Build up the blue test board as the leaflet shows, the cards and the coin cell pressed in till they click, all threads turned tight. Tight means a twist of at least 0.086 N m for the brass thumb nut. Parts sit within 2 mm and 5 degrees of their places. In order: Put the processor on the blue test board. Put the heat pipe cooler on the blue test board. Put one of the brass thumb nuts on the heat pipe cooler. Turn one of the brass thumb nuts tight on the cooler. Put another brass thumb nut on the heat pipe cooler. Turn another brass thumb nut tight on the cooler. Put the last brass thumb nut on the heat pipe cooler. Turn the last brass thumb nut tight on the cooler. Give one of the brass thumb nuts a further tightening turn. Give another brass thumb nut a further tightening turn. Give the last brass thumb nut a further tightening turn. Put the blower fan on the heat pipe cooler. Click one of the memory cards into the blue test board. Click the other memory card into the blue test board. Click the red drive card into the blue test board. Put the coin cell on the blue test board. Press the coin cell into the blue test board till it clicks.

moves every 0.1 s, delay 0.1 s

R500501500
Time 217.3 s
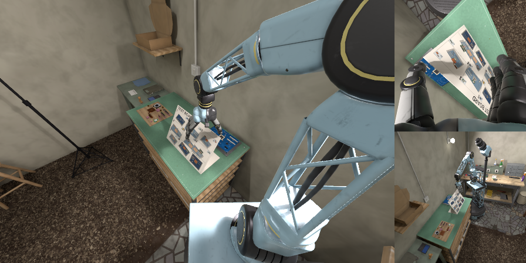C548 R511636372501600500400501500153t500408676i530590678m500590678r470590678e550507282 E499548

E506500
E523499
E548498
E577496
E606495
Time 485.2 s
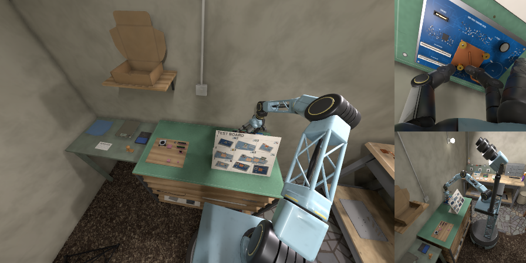C548 R621713435500600500405500469022t500477676i530620661m500521678r470624658e623581339 E515548

R500500500500451500500i500505496
R500501501501452500500
R499501500501453501500i500503497
R501503500500454500500t500502500i500501499m500498500
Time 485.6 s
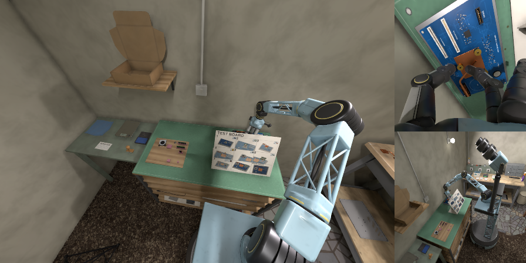C548 R621713435500600500447500415022t500477676i530624658m500521678r470624657e629586336 E515548

R501504500500460500500t500505500m500494500
R499504500500470500500t500505500
R500502500500495500500t500505500m500494500
R501500500500520500500t500501500i500499501m500497499e497497501
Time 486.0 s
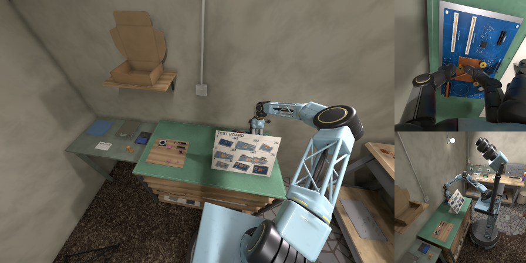C548 R621715435500600500499500400014t500480676i530625657m500517679r470624657e634590335 E515548

R500500500500538500500t500503498i500495505m500494497r500496504
R500500500500545500500i500493506r500494505
R499500500500547500500t500505499i500493506m500492498r500493506
R498500500500547500500t500504499i500495504r500492506
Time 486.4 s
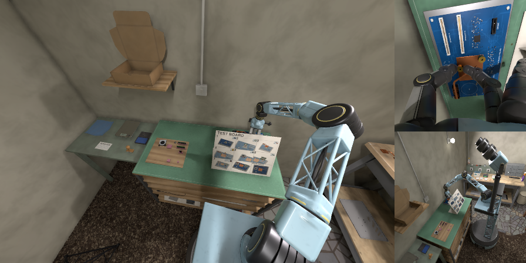C548 R621715435500600500459500409012t500482675i530621661m500516678r470621660e631588336 E515548

R499499500500548500500i500498501m500493498r500492506e487490506
R499500500499549500500i500499501r500492506
R500500500499549500500r500492505
R500500500500549500500
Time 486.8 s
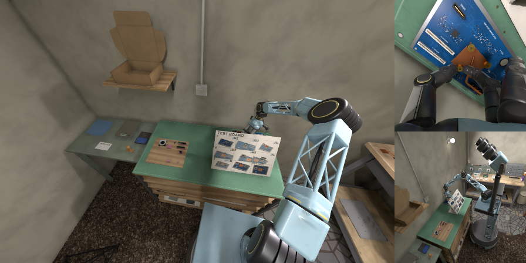C548 R621715435500600500411500454011t500482676i530611668m500516678r470612667e625583338 E515548

R500500500500549500500
R500500500499547500500
R501500500499543500500t500503499m500494498r500499501
R501500500500535500500t500501499i500501500m500498499r500500501
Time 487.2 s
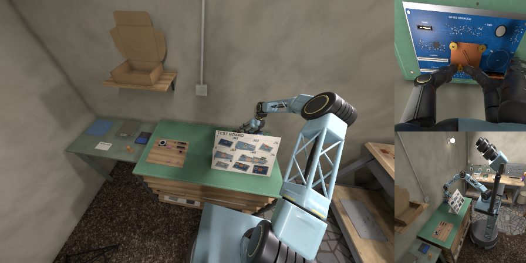C548 R621715435500600500402500521011t500482676i530613667m500516678r470606670e618579341 E515548

R501500500500526500500t500499500i500499500m500501500r500501500
R500500500500514500500i500499500r500500499
Rt500499500
Rt500498500i500498502m500501500
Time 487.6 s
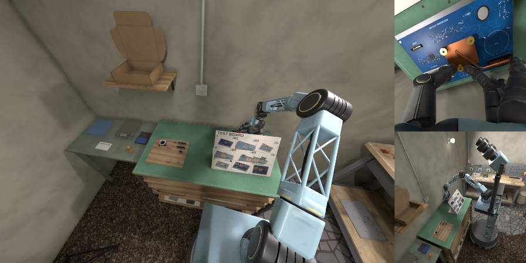C548 R621715435500600500417500556014t500481676i530612667m500518679r470606671e614577342 E515548

R500500500500500500500t500497500m500502500r500501500
R500500500t500496500i500498502m500504499
Ri500501499
Ri500507494r500507495
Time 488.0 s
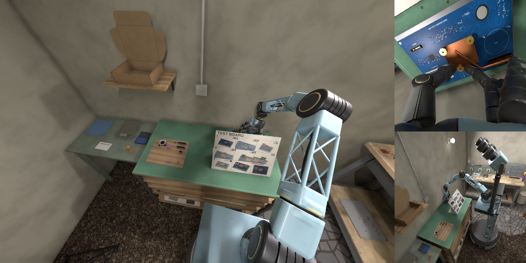C548 R621715435500600500418500557018t500478676i530611668m500520678r470607670e614577343 E515548

R500499500500494500500i500506495m500501500r500512491
R500498500500482500500r500513490
R501497500500468500500i500513489r500510492
R501497500500458500500r500507495e518508493
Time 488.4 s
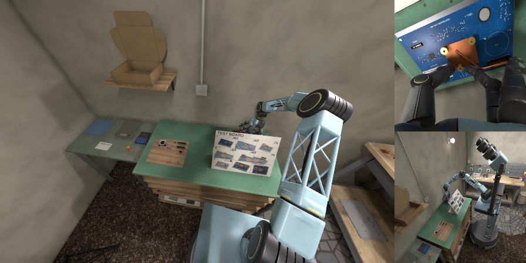C548 R621714435500600500412500548022t500477676i530611668m500522678r470617663e615577342 E515548

R500497501500453500500
R500499500500451500500i500507494
R500500500501451500500i500506494
R500500500501451500500i500503497
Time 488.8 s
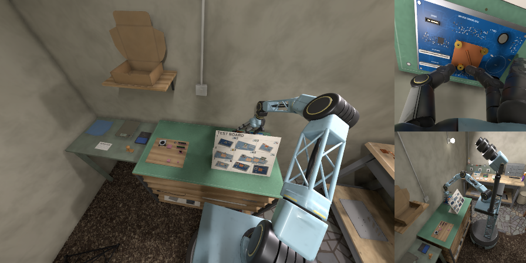C548 R621713435500600500401500487022t500477676i530619662m500522678r470625657e622580340 E515548

R500500500501452500500i500505496
R500501500500452500500i500503497r500500499
R500501500500452500500
R500501500501452500500i500505496r500502498e517515494
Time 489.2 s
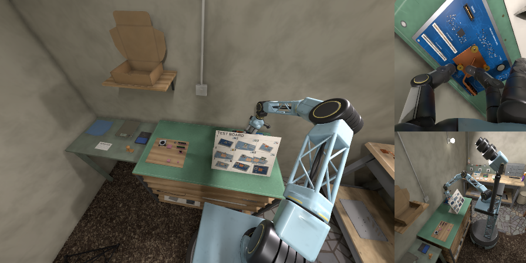C548 R621713435500600500431500427022t500477676i530620661m500522678r470624658e628584337 E515548

R500503500501453500500m500499500r500503497
R501504500500460500500t500504500m500496500
R500504500500469500500m500495500
R500502500500492500500t500504500m500495500
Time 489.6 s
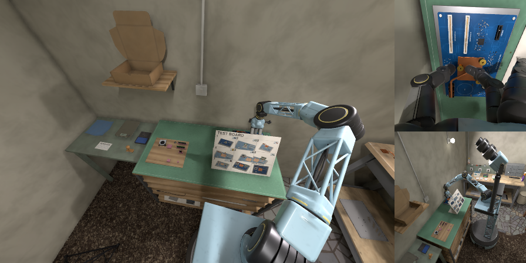C548 R621714435500600500489500401020t500477676i530622659m500521678r470621661e633590335 E515548

R500500500500517500500t500504500m500495500
R499500500500536500500t500500501m500499500
R499500500500544500500t500502499i500500499m500495498r500503497
R500499500500547500500i500497503m500494497r500499501
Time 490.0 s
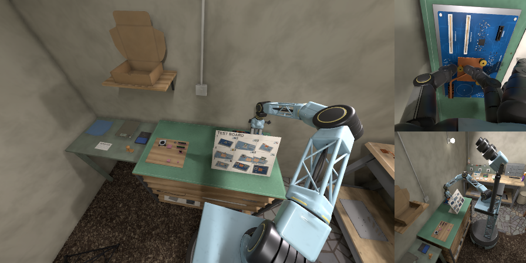C548 R621715435500600500477500403013t500481676i530623659m500517679r470620661e632589336 E515548

R500499500500548500500t500504498i500495504m500493497r500497502e489490505
R500499500499548500500t500504499i500496503r500497502
R500500500500548500500i500496503m500494498r500497502
R500500500500548500500i500494504r500494504
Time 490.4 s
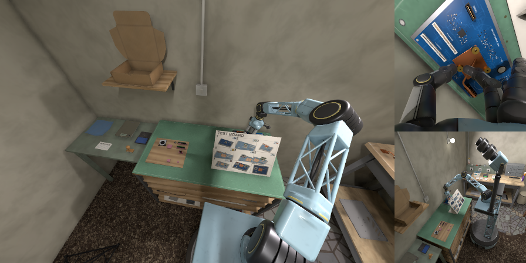C548 R621715435500600500421500438012t500482675i530617664m500516678r470616664e627585338 E515548

R500499500500548500500r500493505
R500499500499549500500i500495503r500494504
R501500500499547500500i500495503r500495503
R500499500499543500500i500495503
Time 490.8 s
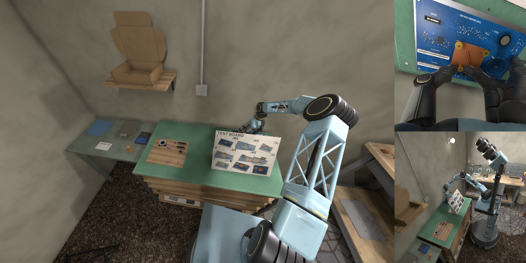C548 R621715435500600500400500502012t500482676i530611668m500516678r470610668e621580340 E515548

R501500500500536500500t500501499i500499500m500497499r500501500
R501500500500528500500t500499500i500503498m500501500r500503499
R500500500500517500500r500502499
Rt500499500m500501500
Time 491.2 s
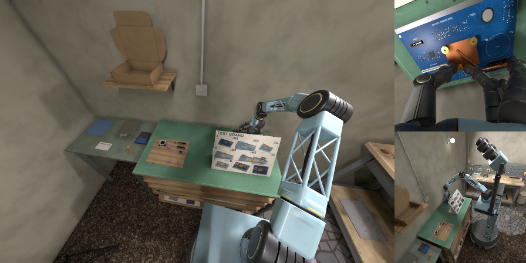C548 R621715435500600500414500551013t500481675i530608669m500517678r470610669e615578342 E515548

Rt500499500r500501499
Rt500497500m500502500r500500499
Rt500497500m500503500
hold
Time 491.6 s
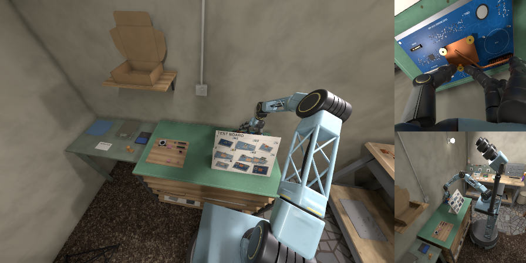C548 R621715435500600500418500557017t500479676i530611668m500519678r470609669e614577343 E515548

R500499499500495500500t500498500i500507495r500508495
R500497499500483500500i500510493r500510493
R500496499500470500500i500511492r500511492
R500496500500459500500t500499500i500507494r500507494e517507493
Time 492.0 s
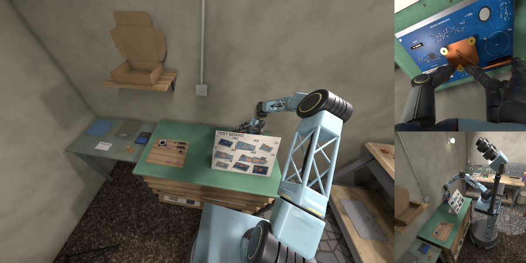C548 R621715435500600500413500549021t500477676i530616664m500521678r470616664e615577342 E515548

R500497500500453500500i500504497r500505496e519509492
R501499500501451500500i500502498r500502498
R500500500501451500500i500505496r500504497
R499500500500452500500
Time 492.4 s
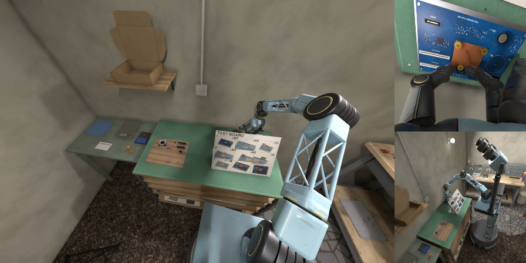C548 R621713435500600500401500489022t500476676i530622660m500521678r470622659e622580339 E515548

R500500501500452500500i500502498r500502498
R500501501500451500500r500501499
R501500500501451500500
R500501500501452501500
